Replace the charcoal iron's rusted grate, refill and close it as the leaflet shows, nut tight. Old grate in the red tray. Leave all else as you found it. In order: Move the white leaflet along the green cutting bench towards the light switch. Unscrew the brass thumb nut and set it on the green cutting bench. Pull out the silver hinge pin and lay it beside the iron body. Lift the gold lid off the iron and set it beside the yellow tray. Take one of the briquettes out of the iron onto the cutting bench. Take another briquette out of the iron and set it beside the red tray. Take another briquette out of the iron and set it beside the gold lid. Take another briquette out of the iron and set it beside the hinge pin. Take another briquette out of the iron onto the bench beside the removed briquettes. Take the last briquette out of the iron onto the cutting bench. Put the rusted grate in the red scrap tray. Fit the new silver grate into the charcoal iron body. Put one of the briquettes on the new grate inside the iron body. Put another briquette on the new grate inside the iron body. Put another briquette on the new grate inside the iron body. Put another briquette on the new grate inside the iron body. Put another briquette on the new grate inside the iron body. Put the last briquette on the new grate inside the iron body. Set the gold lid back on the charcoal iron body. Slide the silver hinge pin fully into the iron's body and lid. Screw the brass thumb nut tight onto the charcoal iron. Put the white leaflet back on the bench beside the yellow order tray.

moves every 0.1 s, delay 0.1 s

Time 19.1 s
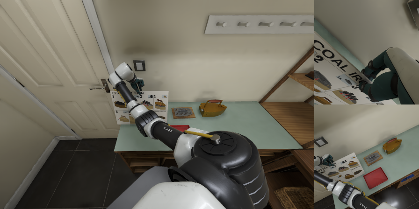C545 R467618402530594484502516599000t515539624i523551625m506553625r490543556l478542551e489596321

hold
hold
R500497498
hold
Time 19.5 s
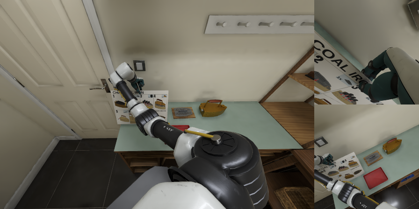C545 R467618403530594484502516599000t515539624i523551625m506553625r490543556l478542551e489596321

R499499502
R498501508
R498503514
R498505518
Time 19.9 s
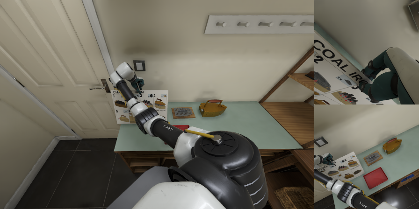C545 R467620406530594484502516599000t515539624i523551625m506553625r490543556l478542551e488593323

R499506521
R499506522
R499506520
R500504515m500493496
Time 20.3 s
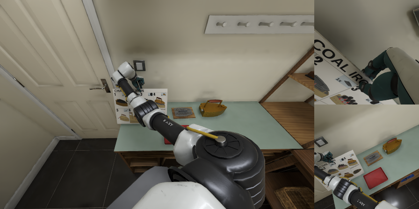C545 R466623414530594484502517599000t515539624i523551625m506554625r490543556l478542551e487584327

R500502509
hold
hold
hold
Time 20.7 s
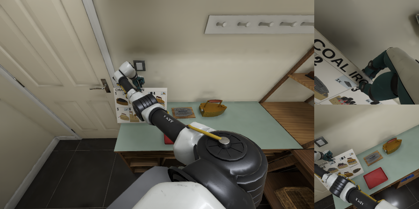C545 R466624417530594484502516599000t515539624i523551625m507554625r490543556l478542551e487581329

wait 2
Rt502509497i499495498m499496498
Rt500499500i500499500m500499500
Rt500498500i500502500m500502500
Rt500496500i500504500m500504500
Rt500490500i500513500m500511500r500499502l500499501
Rt501480500i500520500m500517500r500496504l501498505
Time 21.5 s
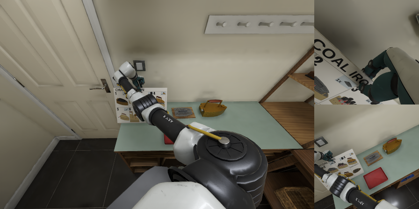C545 R466624417530594484502516599005t514536624i524555625m507557625r490543556l478542551e487581329

R500498498t501486500i500516500m500513500r500499505l500499504
Rt500493500i500508500r500499503l501498504
Rr500501504l501499504
Rt500501500l501499504
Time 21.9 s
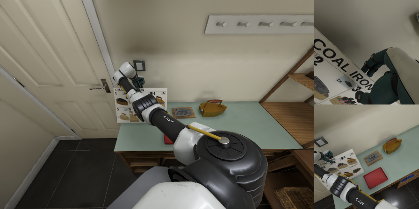C545 R466624417530594484502516599037t515521624i524572626m507572625r490541561l478539556e487581329

R499493499m499500500r500501503
R496483501r500500502
R493475502l500500501
R492473502r500499501
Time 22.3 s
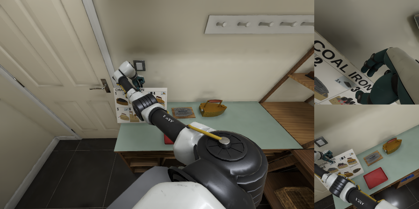C545 R465621418530594484502516599036t515521624i524572626m506572625r490541565l479539559e486577330

R494479501r500499501
R497487500
hold
hold
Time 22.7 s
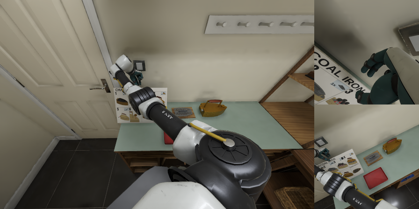C545 R463615419530594484502516599036t515521624i524572626m506572625r490540566l479539560e484572331

hold
hold
R501498497
hold
hold
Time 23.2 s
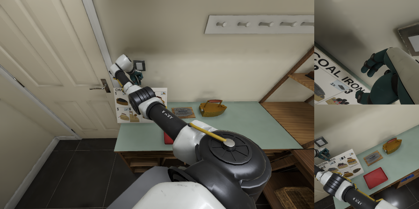C545 R463615419530594484502516599036t515521624i524572626m506572625r490540566l479539560e484572331

hold
Rt500499500i500502500
Rt500492502i498510502m499490494
Rt500480501i496522501m499475477
Rt500473499i495524499m500475462
Rt500475497i494522496m501484460
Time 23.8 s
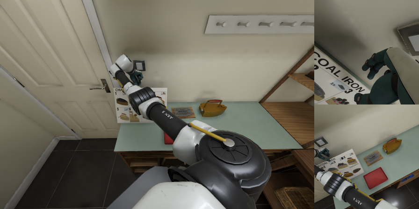C545 R463615419530594484502516599048t515508626i521589627m505553610r490540566l479539560e484572331

Ri495513497m501494476
Rm501499489
Rm500500495
hold
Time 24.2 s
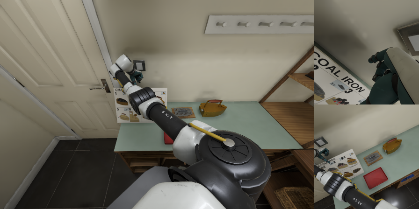C545 R463615419530594484502516599072t515488623i516606624m506543577r490540566l479539560e484572331

hold
R511492497501503501500t500517502i499489502
R523486496503507503500
R539485494505513505500t500515501i500485501
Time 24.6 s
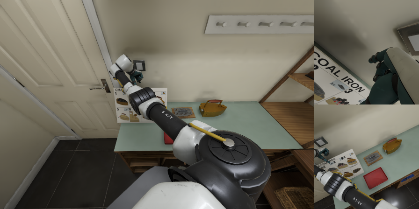C545 R466613419529594484504515599060t515497624i515599625m506543574r490540566l479539560e487577331

R548488493507516507500t500510500i500489500
R558492492508519508500t500511500i500490500
R563494492509521509500t500512500i500489500
R566496491509523509500t500510500i500489500
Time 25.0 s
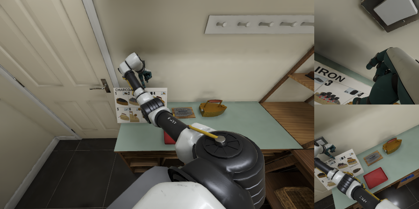C545 R484610417516598489524507597037t515512625i515585626m506543574r490540566l479539560e501593330

R567496491509523509500t500507500i500489500
R567497491509523509500t501503499i501495499m500500499
R567499492509523509500t500502500i500496500m501500500
R566504492509523509500t500504499i500493499m500500499
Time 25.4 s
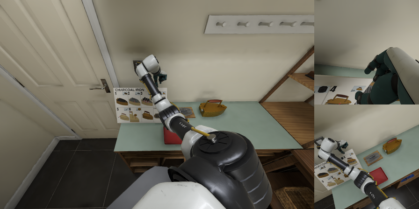C545 R508610415502600498552501586023t515520624i515573625m506543574r490540566l479539560e525602330

R565511491509522509500t501511498i501487498m500500497r500500497l501501498
R559522491508520509500t500499500i500501500m500500501r500500501l500501500
R551533492507518508500t500497501m500500502r500500501l500500501
R539545494506514506500
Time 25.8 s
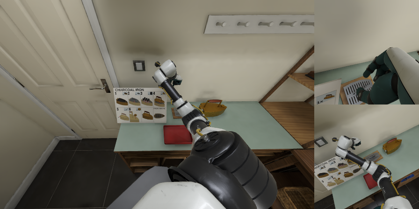C545 R531616413491599510573499568016t515525624i516568625m506543573r490540565l479539559e555603324

R527553495504510504500t500498500
R515551497502506502500
R507541498
R501524499501501500500
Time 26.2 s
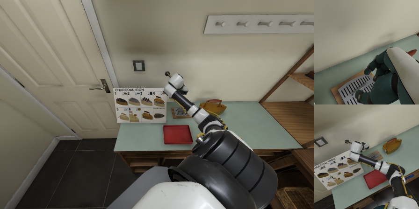C545 R541635412488598516581500559021t515522624i515572625m506543574r490540566l479539560e562606317

R500510499
hold
hold
hold
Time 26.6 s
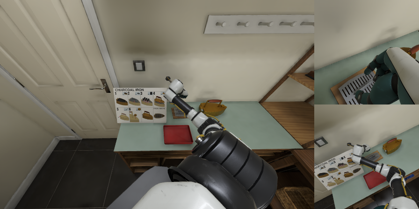C545 R541640412488598517581500558022t515521624i515572625m506543574r490540566l479539560e562607316

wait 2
R498498500
hold
R498499500
hold
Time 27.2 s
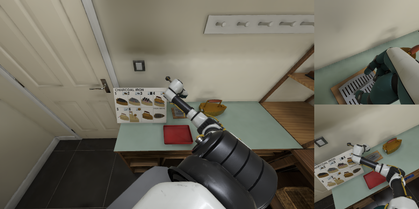C545 R541640412488598517581500558022t515521624i515572625m506543574r490540566l479539560e562607316

hold
hold
hold
B498498500
B496495500
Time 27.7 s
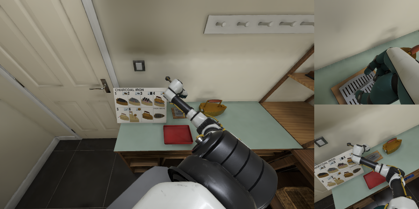C545 R541640412488598517581500558022t515521624i515572625m506543574r490540566l479539560e562607316

B493491499
B491488499
B488484499
B486481499
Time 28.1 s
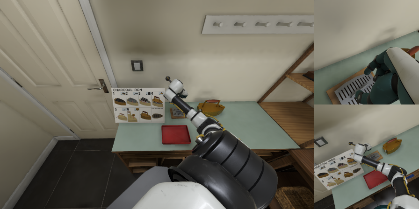C545 R542640412488598517581500558022t515521624i515572625m506543574r490540566l479539560e562607317

B483478498
B481476498
B479473498
B477471498
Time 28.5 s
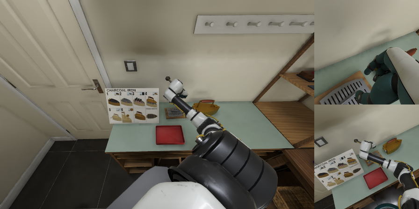C545 R541640412488598517581500558022t515521624i515572625m506543574r490540566l479539560e562607316

B476469498
B474468498
B473466497
B472464497
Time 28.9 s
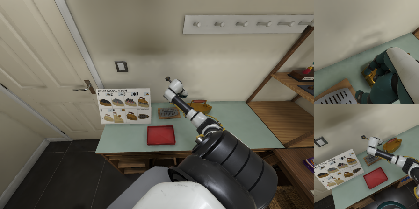C545 R541640412488598517581500558022t515521624i515572625m506543574r490540566l479539560e562607316

B472464497
B471463497
B471464497
B473464498
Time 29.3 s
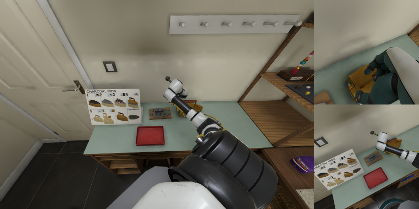C545 R541640412488598517581500558022t515521624i515572625m506543574r490540566l479539560e561607316

B473464498
B473465497
B473467497
B475468498
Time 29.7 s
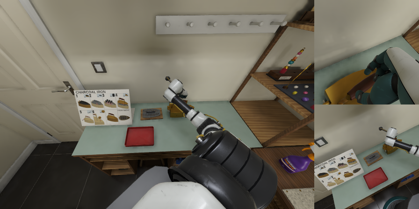C545 R541640412488598517581500558022t515521624i515572625m506543574r490540566l479539560e561607316

B477470498
B479473498
B480476498
B483478498
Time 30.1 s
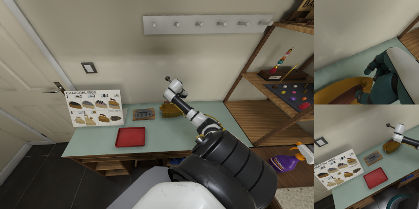C545 R541640412488598517581500558022t515521624i515572625m506543574r490540566l479539560e561607316

B485480499
B488483499
B489487499
B492491499
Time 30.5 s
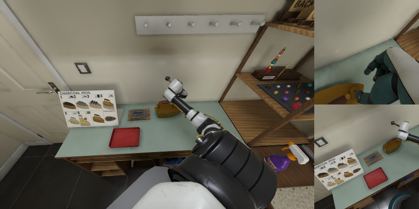C545 R541640412488598517581500558022t515521624i515572625m506543575r490540566l479539560e561607316

B495494500
hold
hold
hold
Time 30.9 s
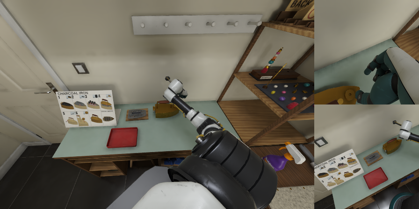C545 R541640412488598517581500558022t515521624i515572625m506543574r490540566l479539560e561607316

R498509499500501500500t500503500i500498500l500500499
R498521498500502500500t500507499i500494499m500500498r500500498l500500498
R496535497500503500500t500502500i500498500m500500499r499500500l501500500
R494540497501505500500t500498500i500501500m500500501r500500501l500500501
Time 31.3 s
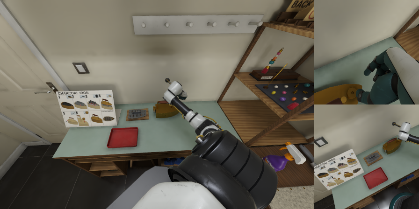C545 R540647412488598517582500557015t515526624i515569625m506543573r490540565l479539559e558610315

R495541497501508500500m500500501r500500501l500500501
R496538497501511500500
R498530498501512500500
R498521498501511501500
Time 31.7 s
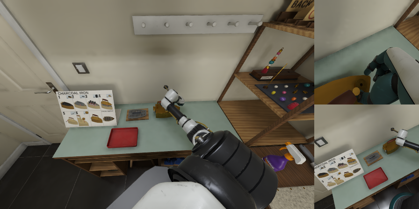C545 R539662411490598519589500546020t515522624i515571625m506543574r490540566l478539560e548616313

R500510499501507500500
hold
hold
hold
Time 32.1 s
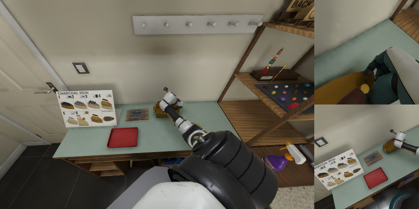C545 R539665411491598520592500540020t515522624i515571625m506543574r490540566l478539560e545616313

hold
hold
hold
R501498499
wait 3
Rt500504500i500496500
hold
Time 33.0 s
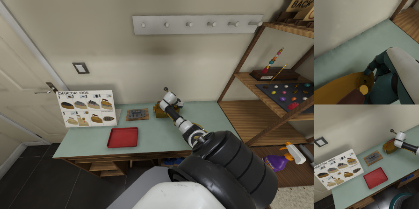C545 R540665411491598520591500540020t515522624i515571625m506543574r490540566l478539560e545616313

Rt500504500
Rt500503500i500496500
Rt500503500
Rt500499500i499500500
Rt501511497i501489497m500500498r500500498l501500499
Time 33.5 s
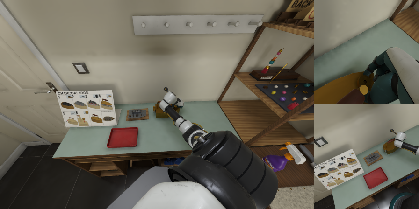C545 R540665411491598520591500540011t515528624i515565625m506543573r490540565l479539559e545616313

Rt502522493i503479492m500500497r500500497l501500497
R499499499500498500500t502526491i504475490m500500497r500500497
R500498499499483500500i504477491m500500497r500500497l501500497
R501498499498467500500i504477491m500500497r500500497
R502498499498455499500t502523492i504478492m500500497r500500497l501501498
R501498499498452498500t502521493i504479493m500500497r500500497l500500498
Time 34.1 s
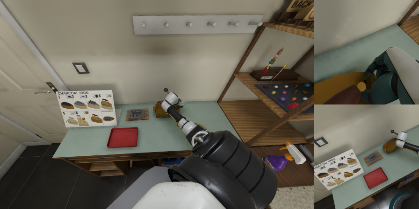C545 R540665411487598516578500563010t515529624i515564625m507543569r490540561l479539556e556615310

R501498500499451497500t501520494i503481494m500500497l500500498
R500498500499452497500t500518494i502482494m500500497r500501497l500500498
R500498500499454497500t500516495i502484495m500500497l500501498
R500498500500456497500t500514496i503486496
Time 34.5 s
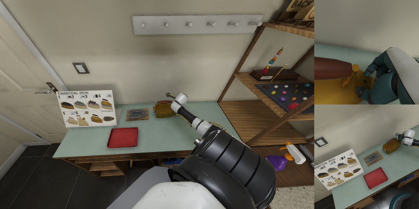C545 R539665411484599504525500597010t516529624i515564625m507543565r490540558l479539553e570607310

R500498500500459498500t499513496i502486496m500501498r500501499l500501499
R499498500501462498500i502487496l500501499
R499498500501465498500m500501499r499501499
R500498500501465497500i502486496r499501499l500501499
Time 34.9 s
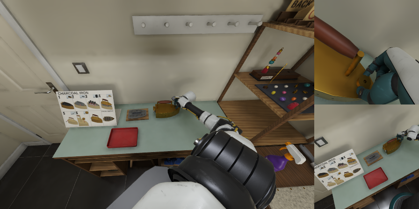C545 R539665411488599497474500596011t516529624i516565625m507544563r490541557l478541552e574600314

R500498499501465497500
R499498499501464498500t500515496i502484495r500501499
R499498499502463498500
R499498499502462499500
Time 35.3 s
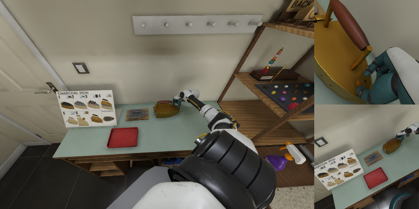C545 R540665411493600494433500575011t516529624i516565625m507545563r490542556l478542551e569597321

R499498499502471499500i502485495
R498498498501484500500t499514496
hold
hold
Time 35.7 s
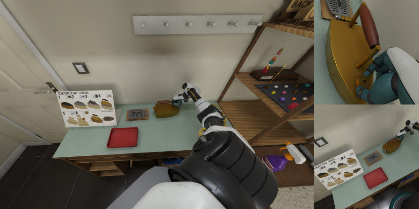C545 R540665411496600494413499550011t517529624i515564625m507545563r490543556l478542551e561595327

R500499499499501500500t498513496i502487496
R500500499499504500500t499506499i501494499
R500500499499515500500t500499500i500501500
R501499499499527500500t500498500i500503500
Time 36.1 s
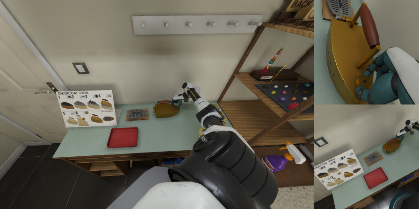C545 R539665412495600494415499552012t517528624i516564625m507545563r490543556l478542551e562596326

R501499498498535501500t500497500i500504500
R500499498498537502500
R499498498499536502500
R498498498499535503500t500499500m500500502r500499502l500499501
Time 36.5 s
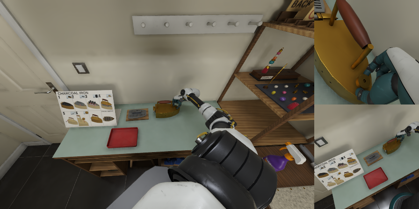C545 R540666411492599494445501584017t517525624i516568625m507545563r490543556l478542551e572599317

R498498497500536503500t499499500i499501500m500499506r500497503
R499498498500536503500r500498506l501498505
R500498498500537503500i500501500m500500506r500499504l501499504
R500498498500540503500t499499500i500501500m500500506r500500503
